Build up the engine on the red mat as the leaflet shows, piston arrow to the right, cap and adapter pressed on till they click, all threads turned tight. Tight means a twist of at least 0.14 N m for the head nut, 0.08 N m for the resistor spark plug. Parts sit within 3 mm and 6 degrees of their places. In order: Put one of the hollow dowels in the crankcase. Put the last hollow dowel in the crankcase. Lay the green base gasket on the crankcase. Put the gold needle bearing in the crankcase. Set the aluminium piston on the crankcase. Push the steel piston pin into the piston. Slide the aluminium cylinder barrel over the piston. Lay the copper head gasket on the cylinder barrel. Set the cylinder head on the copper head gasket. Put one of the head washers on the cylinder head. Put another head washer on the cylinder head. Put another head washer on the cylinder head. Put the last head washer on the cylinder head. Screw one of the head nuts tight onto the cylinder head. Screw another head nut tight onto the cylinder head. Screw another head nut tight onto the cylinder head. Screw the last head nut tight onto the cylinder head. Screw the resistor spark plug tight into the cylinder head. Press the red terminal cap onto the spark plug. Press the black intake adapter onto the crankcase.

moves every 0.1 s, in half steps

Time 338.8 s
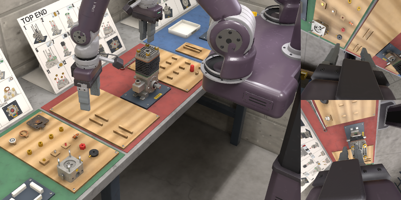C536 R497677579500600500583500445022e544569565 L455688499499600500526500596068e488569490

R493494568500420500500
R489504582500404500500
R488518580500396500500
R492532571500394500500
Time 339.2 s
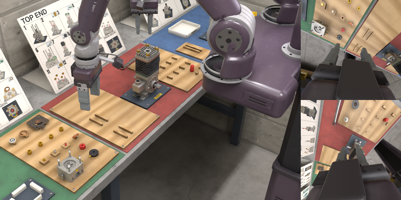C536 R494680595501600499599500514032e542574574 L455688499499600500526500596068e488569490

R494546558501394502500
R495558550501392502500
R497568544503392501500
R496574540501394502500
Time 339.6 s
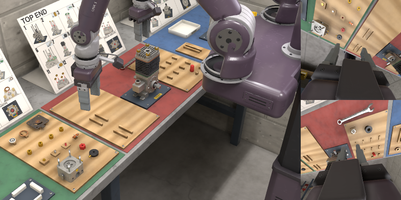C536 R493693606501600499559500581032e539586582 L455688499499600500526500596068e488569490

R494576536501400502500
R497574533501410502500
R501560521501442502500
R501542506502478503500
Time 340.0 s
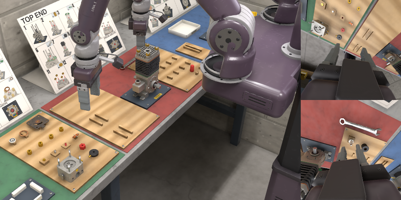C536 R492707612501600499509501600032e536601587 L455688499499600500526500596068e488569490

R500522500
R502506499
R502500499500500500500
hold
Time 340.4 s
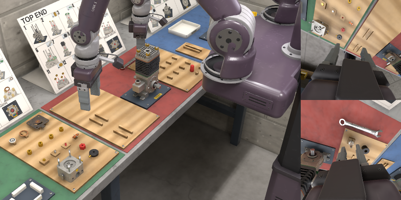C536 R492709612500600499508501600032e536604587 L455688499499600500526500596068e488569490

R503498501
R504500500
R504512500
R502526499500502500500
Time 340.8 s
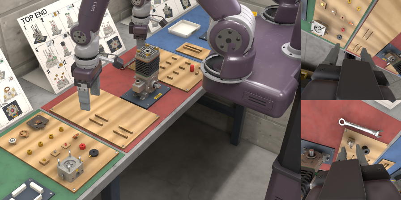C536 R492711612500600499509501600032e536605587 L455688499499600500526500596068e488569490

R500540500501504502500
R503548501501504502500
R504536500
R504518500
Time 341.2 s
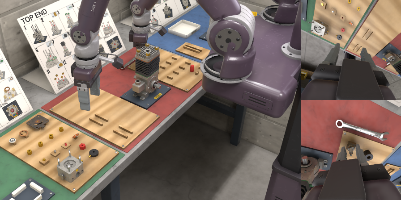C536 R492720612500600499511501599032e535613587 L455688499499600500526500596068e488569490

R502506499
hold
hold
R503498501500500500477
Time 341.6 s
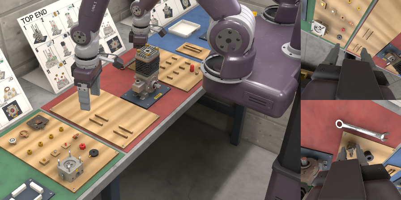C536 R492721612500600500511500599027e535614587 L455688499499600500526500596068e488569490

hold
hold
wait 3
R502490499
R502482499
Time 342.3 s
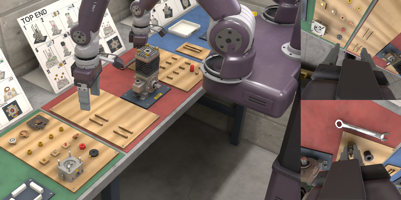C536 R492720612500600500511500599018e535613587 L455688499499600500526500596068e488569490

R502478499
R503476498
R503470498500494500500
R505464492500484500500
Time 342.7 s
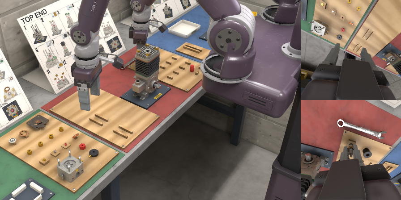C536 R492715612500600500509500600018e535608587 L455688499500600500526500596068e488569490

R505446481500452500500
R506430468499418498500
R508422460501400497500
R508422460500396500500
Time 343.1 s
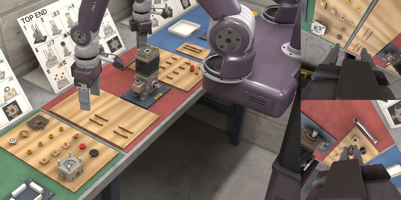C536 R493702606500600500458500591018e537594583 L455688499500600500526500596068e488569490

R510422459499396498500
R508422460499396498500
R507422458499396498500
R509424457499396498500
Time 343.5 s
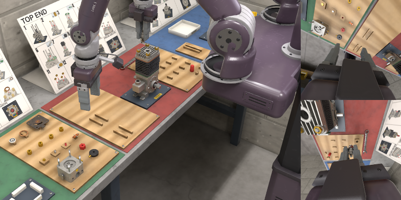C536 R494685597500600500406500535018e540579577 L455688499500600500526500596068e488569490

R509430454500396500500
R510440447500396500500
R511456437499396498500
R511468427499396498500
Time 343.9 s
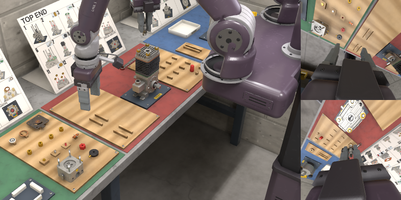C536 R496673586500600500409500459018e545568569 L455688499500600500526500596068e488569490

R513482419499396498500
R513492419499402498500
R511506437498426501500
R508518460498454501500
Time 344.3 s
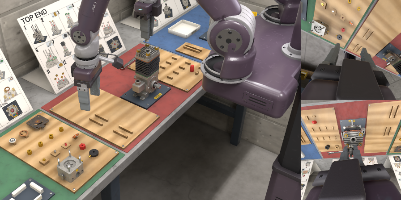C536 R498671570500600500455501411018e546565560 L455688499500600500526500596068e488569490

R507524481498476501500
R504522495
hold
R503502501
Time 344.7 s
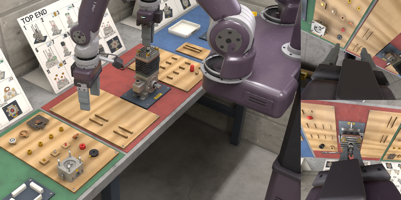C536 R498676567500600500465500406018e545567559 L455688499500600500526500596068e488569490

hold
hold
R503506501
R503514501
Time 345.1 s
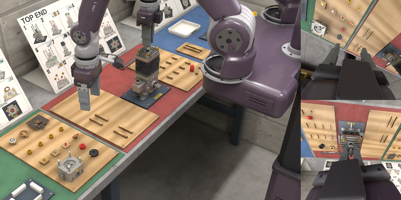C536 R498676567500600500465500406018e545567559 L455688499499600500526500596068e488569490

R503516501
R503512501500508500500
R503506501500548500500
R502502499500588500500
